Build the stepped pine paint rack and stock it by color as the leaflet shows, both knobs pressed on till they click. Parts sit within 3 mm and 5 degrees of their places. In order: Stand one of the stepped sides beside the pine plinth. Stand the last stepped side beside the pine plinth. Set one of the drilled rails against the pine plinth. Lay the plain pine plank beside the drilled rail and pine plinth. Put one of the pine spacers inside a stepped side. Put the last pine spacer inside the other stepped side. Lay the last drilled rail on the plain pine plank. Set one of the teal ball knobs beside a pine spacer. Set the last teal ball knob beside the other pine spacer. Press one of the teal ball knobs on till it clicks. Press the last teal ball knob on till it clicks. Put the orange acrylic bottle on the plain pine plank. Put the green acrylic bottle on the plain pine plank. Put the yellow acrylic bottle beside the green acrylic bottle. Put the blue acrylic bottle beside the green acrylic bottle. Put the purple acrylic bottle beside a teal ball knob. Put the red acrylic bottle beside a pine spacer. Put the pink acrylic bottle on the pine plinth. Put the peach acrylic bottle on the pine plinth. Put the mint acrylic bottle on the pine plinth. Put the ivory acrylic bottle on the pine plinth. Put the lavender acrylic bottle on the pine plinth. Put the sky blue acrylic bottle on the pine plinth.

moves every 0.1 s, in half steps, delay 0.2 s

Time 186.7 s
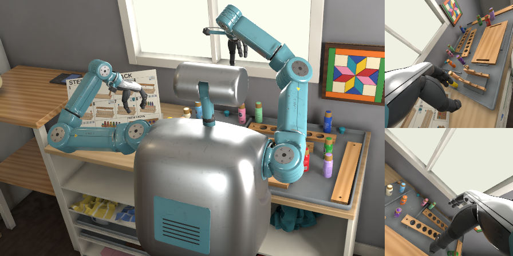C532 R522663619500600500540500591096t515488623i523606624m506606625e563655562 L421707623500600500417500444042t515483624i524428625m506424625e364700566

L553572520502538499500t500497500e509496529
L547564516502538499500
L541558514500538500500t500491498i499504499m500504499
L534550513500536500500t500498500i500501500m500501500
L528544509502536499500i500499500
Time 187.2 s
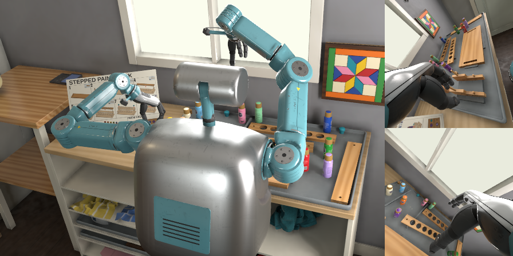C532 R522663619500600500540500591096t515488623i523606624m506606625e563655562 L435726627500600499403500476030t515476624i524432625m506431625e365698573

L523538507502538499500
L519534507500538500500
L514528507500538500500
L511526504500538500500
L508526503500538500500
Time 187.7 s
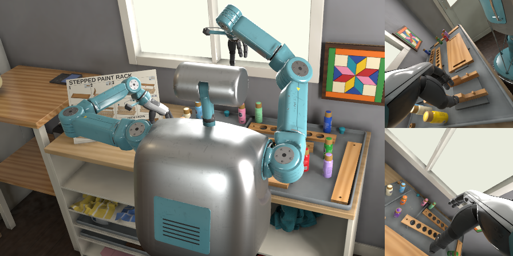C532 R522663619500600500540500591096t515488623i523606624m506606625e563655562 L442737630500600500401500510028t515474624i524432625m506432625e370693583

L508526503500536500500
L505528502500526500500e515488524
L500530500500516500500e509490516
L500518500
L500506500
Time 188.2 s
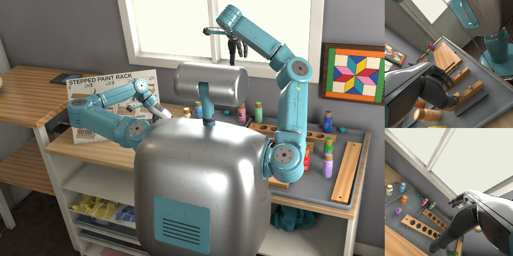C532 R522663619500600500540500591096t515488623i523606624m506606625e563655562 L444744631500600499408500539028t515474624i524432625m506432625e375690592

hold
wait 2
L500516500
L501534497
L499546498
L500550500t500497500i500502500m500503500
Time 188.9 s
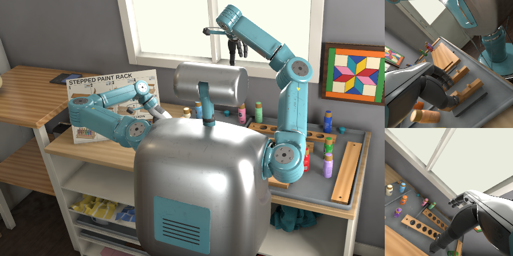C532 R522663619500600500540500591096t515488623i523606624m506606625e563655562 L443747631500600500409500541028t515474624i524432625m506432625e376689592

L500544500t500495500i500504500m500505500e507498510
L500532500t500495500i500504500e505494506
L500516500t500495500i500505500m501505500
Lt500496500i500505500m501505500
Lt500496500i500505500m500505500
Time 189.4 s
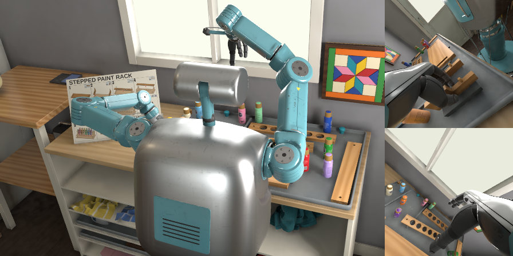C532 R522663619500600500540500591096t515488623i523606624m506606625e563655562 L443758630500600499409500541020t515470624i524435625m506436625e377690594

Lt500495500i500505500m500505500
Lt500495500i500505500m500505500
Lt500500499i500505500m500501500
Lt500496498i500501499m500502498
L500498500t500491497i499502498m499504497
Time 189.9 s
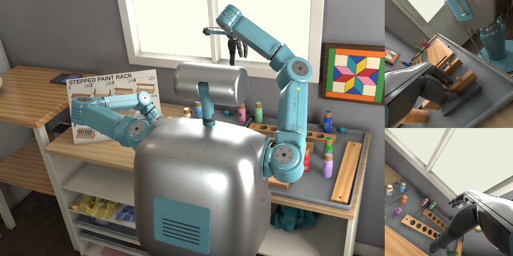C532 R522663619500600500540500591096t515488623i523606624m506606625e563655562 L444759630500600500409500541009t515466625i524442626m507442626e377689594

L500484500t501487496i499503498m499505497
L500466500i499504499
L499452498t501489497
L498446495500498500500m500506498
L495438485500494500500i499505498
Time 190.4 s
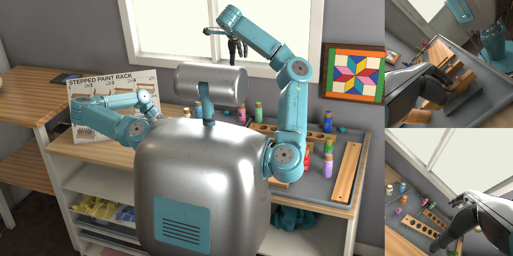C532 R522663619500600500540500591096t515488623i523606624m506606625e563655562 L444756630500600500409500541008t515465624i524442625m506442625e377689594

L490430474500490500500
L487428466500490500500
L486432465500490500500
L490446474500492500500
L494464483498494501500
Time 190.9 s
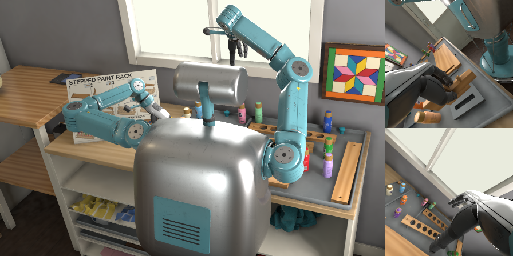C532 R522663619500600500540500591096t515488623i523606624m506606625e563655562 L442739625500600500406500535008t515465624i524442625m507442625e371691586

L498482490
hold
hold
hold
hold
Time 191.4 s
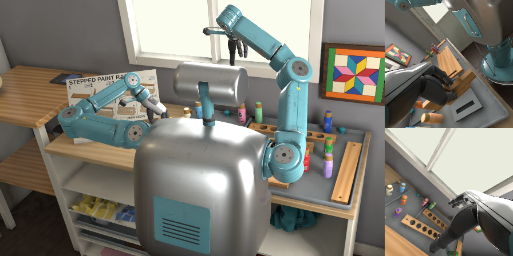C532 R522663619500600500540500591096t515488623i523606624m506606625e563655562 L440730621500600500405500531008t515465624i524442625m507442625e369694582

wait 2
L502498499
L504498498500498500500
L504498498
L505498498
L505498498e500506500
L507498497e500506500
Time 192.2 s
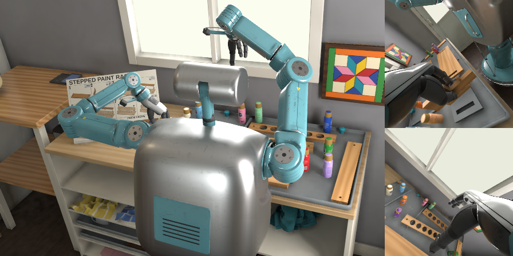C532 R522663619500600500540500591096t515488623i523606624m506606625e563655562 L441730621499600500405500530008t515465624i524442625m507442625e369694582

L507498497500498500500e502502499
L509494496e502496499
L510496493e503496501
L511496495e503496501
L513496494e503496501
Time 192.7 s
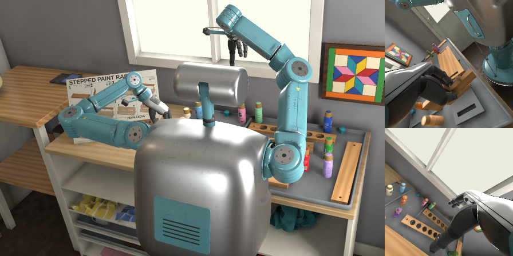C532 R522662618500600500540500591096t515488623i523606624m506606625e563655562 L443729620499600500404499529008t515465624i524442625m507442625e370694583

L512496492e502494504
L513494494e502492504
L515494493e502488505
L515496493e502492504
L506496495e500500500
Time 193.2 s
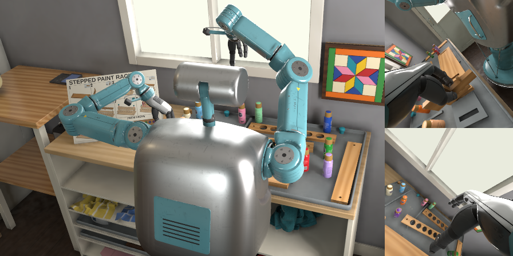C532 R522663619500600500540500591096t515488623i523606624m506606625e563655562 L446728618499600500404499529008t515465624i524442625m507442625e370692584

L501498497e499504498
L504498498e500498500
L510498498e502490504
L516494493e503484507
Re504500498 L520490491e519572527
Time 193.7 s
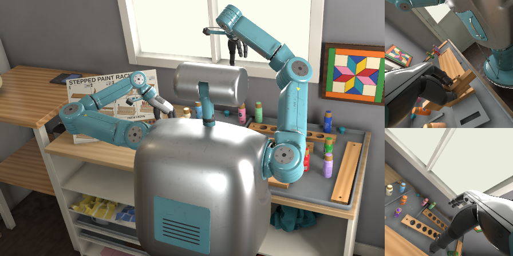C532 R522663619500600500540500591096t515488623i523606624m506606625e563655562 L448727617500600500404500529008t515465624i524442625m507442625e371691585

L519490489500502500500e507506515
Re502500499 L519492489e519570527
Re502498499 L521490488e516562526
Re502498499 L519490489e514554522
Re502500499 L514490492e512548517
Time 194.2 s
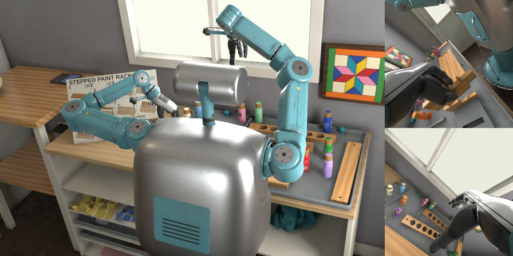C532 R522663619500600500540500591096t515488623i523606624m506606625e563655562 L452726615499600500405499530008t515465624i524442625m507443625e372690587

Re502500499 L508492494e509544516
Re502500499 L508494494502502499500e508540514
Re502500499 L507494492e508538512
Re502500499 L506496493e508534512
Re502500499 L505496496e507532510
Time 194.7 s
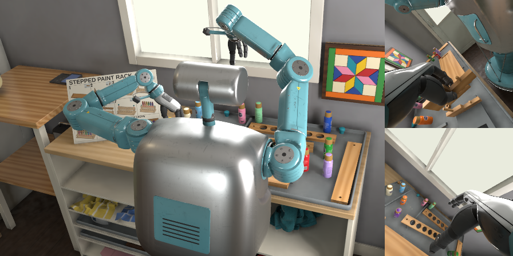C532 R522663619500600500540500591096t515488623i523606624m506606625e563654562 L456724613499600500405499531008t515465624i524442625m507442625e374690589

Re502500499 L505496496e507530510
Re502500499 L503496497e506528508
Re496504502 L503496497e500494500
Re499504503 Le503526507
Re500502500 Le504528509
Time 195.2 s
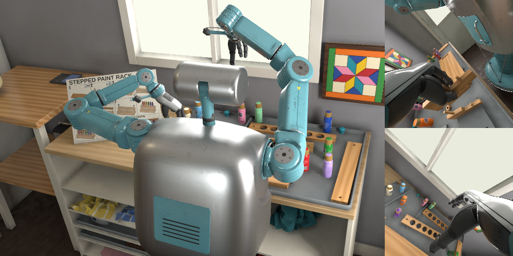C532 R522663619500600500540500591096t515488623i523606624m506606625e563654562 L457723612499600500405499531008t515465624i524442625m507443625e374690590

Re502498499 Le504530509
Re502498499 Le503528507
Re502498499 Le504528509
Re502498499 L500500500e503528507
Re497506503 Le500494500
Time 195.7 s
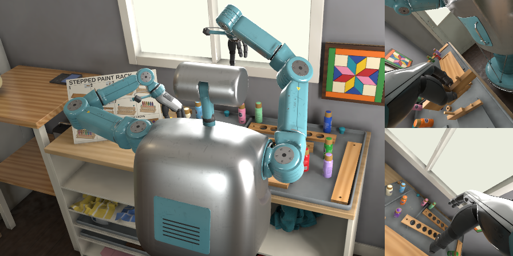C532 R522663619500600500540500591096t515488623i523606624m506606625e563654562 L457722612499600500405499531008t515465624i524442625m507443625e374689590

Re500506504 Le503524507
hold
hold
L495500489500494500500
L489500476500490500500
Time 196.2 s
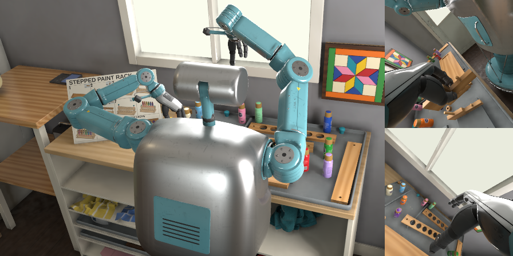C532 R522663619500600500540500591096t515488623i523606624m506606625e563655562 L457722612499600500405499531008t515465624i524442625m507442625e374689590

L484500465500486500500
L483500462497484499500
L485500467497486499500
L489500476500490500500
L494500487
